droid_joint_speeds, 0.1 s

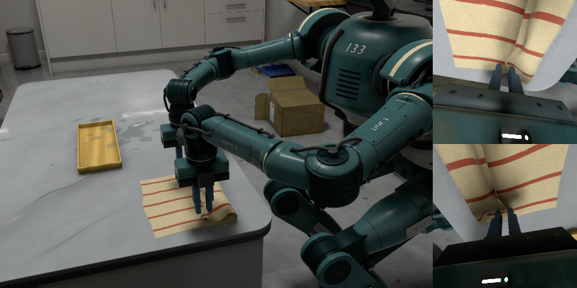R joints 75 23 -80 86 75 -93 -31, 496 -78 38, 1 0 -100, 100 4 1, 13. L joints 74 29 -79 91 76 -93 -28, 488 112 37, 0 0 -100, -100 -4 0, 15. Torso joints 72. Base. Camera 638 896 589, -20 -87 -44, -97 24 -2

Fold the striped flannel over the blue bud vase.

[0.00, 0.00, 0.00, 0.00, 0.00, 0.00, 0.00, 0.81, 0.00, 0.00, 0.00, 0.00, 0.00, 0.00, 0.00, 0.81, 0.000, 0.000, 0.000, 0.00]
